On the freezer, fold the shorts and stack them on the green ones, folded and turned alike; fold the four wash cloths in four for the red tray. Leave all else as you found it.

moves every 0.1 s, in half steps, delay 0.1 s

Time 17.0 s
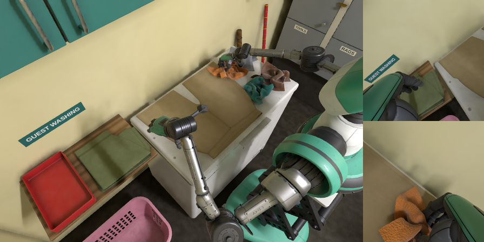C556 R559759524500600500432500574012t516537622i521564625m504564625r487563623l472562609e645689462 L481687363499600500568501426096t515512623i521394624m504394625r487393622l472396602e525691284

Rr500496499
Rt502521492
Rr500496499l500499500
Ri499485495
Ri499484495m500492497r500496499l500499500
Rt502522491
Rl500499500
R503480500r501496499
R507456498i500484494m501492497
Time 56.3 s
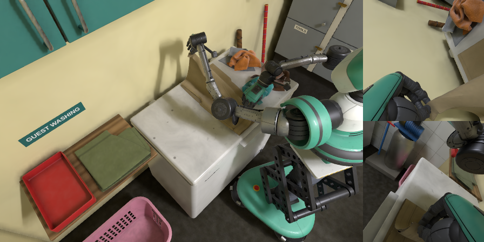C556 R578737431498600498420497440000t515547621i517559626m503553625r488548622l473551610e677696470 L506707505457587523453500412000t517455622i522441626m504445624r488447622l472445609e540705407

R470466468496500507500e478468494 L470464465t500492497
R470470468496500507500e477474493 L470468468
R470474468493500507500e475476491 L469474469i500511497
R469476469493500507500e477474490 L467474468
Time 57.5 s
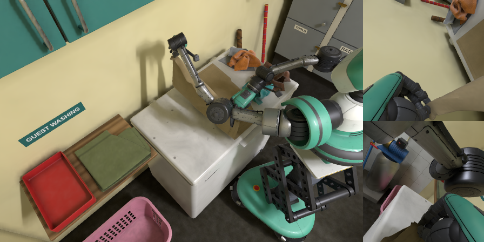C556 R555724408481597485423475441000t515547621i517559626m503553625r488548622l473551610e660690461 L483694482457588523453500412000t516455622i522442626m504446624r488449622l472447609e533696397

hold
R501498501499500501500
hold
hold
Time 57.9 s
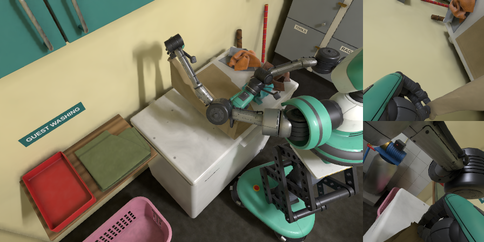C556 R554724408479597484423474442000t515547621i517559626m503553625r488548622l473551610e659691460 L482694481457588523453500412000t516455622i522442626m504446624r488449622l472447609e533696397

hold
hold
hold
hold
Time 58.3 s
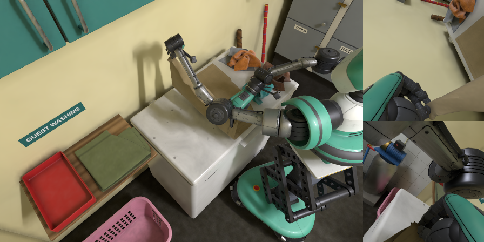C556 R554724408479597484423474442000t515547621i517559626m503553625r488548622l473551610e659691460 L482694481457588523453500412000t516455622i522442626m504446624r488449622l472447609e533696397

hold
hold
hold
R501500501 L501500501
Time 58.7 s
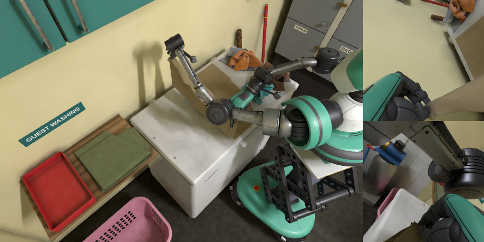C556 R554724408479597484423474442000t515547621i517559626m503553625r488548622l473551610e659691460 L482694481457588523453500412000t516455622i522442626m504446624r488449622l472447609e533696397

R509504508 L515508513499498501500
R518508516499500501500e522502517 L530520527497496503500
R522512520497500503500 L536526532496496502500
R524512521497500503500 L536526532497496500500
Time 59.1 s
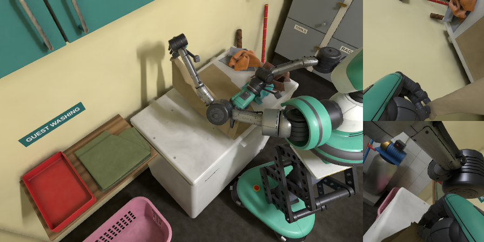C556 R556725410479596484423473442000t515547621i517559626m503553625r488548622l473551610e661691462 L486697485456587521455498411000t516455622i522442626m504446624r488449622l472447609e533698397

R524512519497500503500 L536526532499496501500
R522512517497500503500 L536528532499498501500
R521512519497500503500 L534528531496498502500
R521514519497500503500 L533528530496496502500
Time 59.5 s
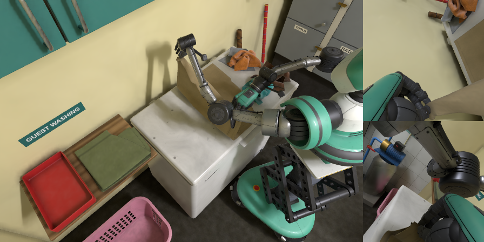C556 R561729415476595482424470443000t515547621i517559626m503553625r488548622l473551610e669695466 L494704492455587517457496410000t516455622i522442626m504446624r488449622l472447609e536703401

R521514519499500504500 L534528531
R521514519497500503500 L533528530499498501500
R521514516497498503500 L533530530497496503500
R521514516497500503500 L533530530497496503500
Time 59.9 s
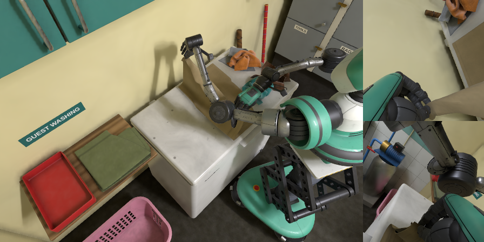C556 R566732419474594480425467443000t515547621i517559626m503553625r488548622l473551610e675699469 L501710499453587514460493409000t516455622i522442626m504446624r488449622l472447609e538706403

R521514516497500503500 L533530530496498502500
R519516517497500503500 L531530528497496500500
R519516515497500503500 L531530528499496501500
R519516515496500504500e527514506 L530532527497498503500
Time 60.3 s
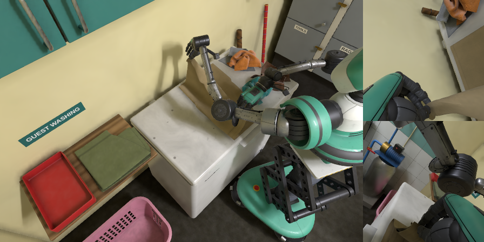C556 R569735422471593478426464444000t515547621i517559626m503553625r488548622l473551610e679703470 L507716504452587511462491408000t516455622i522442626m504446624r488449622l472447609e540707406

R519516515 L531532525497498503500
R518518516497500506500 L533532527497496503500
R518518513496500504500 L531532528
R519518515496500504500 L530532527497498500500
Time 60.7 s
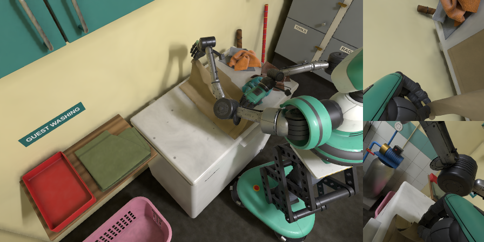C556 R573739425468592476427460445000t515547621i517559626m503553625r488548622l473551610e686708471 L514724511450586508465488407000t516455622i522442626m504446624r488449622l472447609e545710411

R518518516496500504500 L530534527496496502500
R516520515496498504500 L530534527497496503500
R518520513496498504500 L530534524497498503500
R516520512497500506500 L530536524497498503500
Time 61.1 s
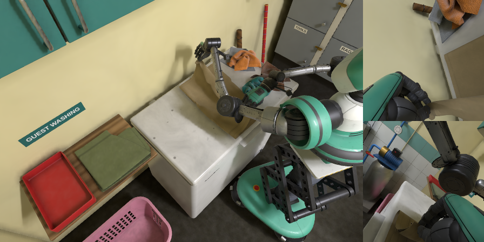C556 R577743428465590473429456445000t515547621i517559626m503553625r488548622l473551610e690712470 L519731516449586505467486407000t516455622i522442626m504446624r488449622l472447609e548712414

R516520512497500506500 L528534525499496501500
R516520512496500504500 L530534524499496501500
R516522512496500504500 L530534524497498503500
R515520511496500504500 L525534523497498503500
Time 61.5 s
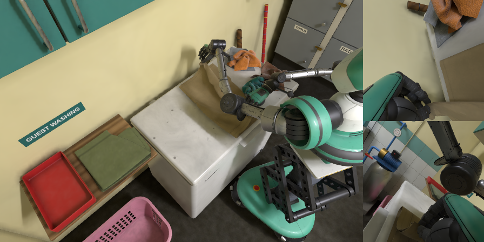C556 R580748431461588471431452447000t515547621i517559626m503553625r488548622l473551610e697719468 L526740522447585502470483406000t515455622i522442626m504446624r488449622l472447609e553714419

R510514507497500503500 L516520515
L507506504
R500498500
hold
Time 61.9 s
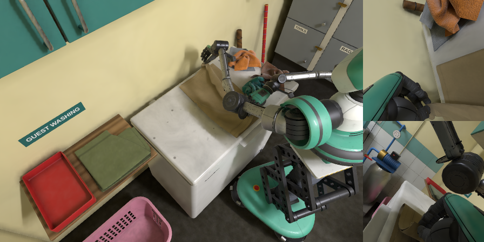C556 R581750432460587470431450447000t515547621i517559626m503553625r488548622l473551610e698721467 L528743524446584501470482406000t515455622i522442626m504446624r488449622l472447609e555714421

hold
hold
hold
hold
hold
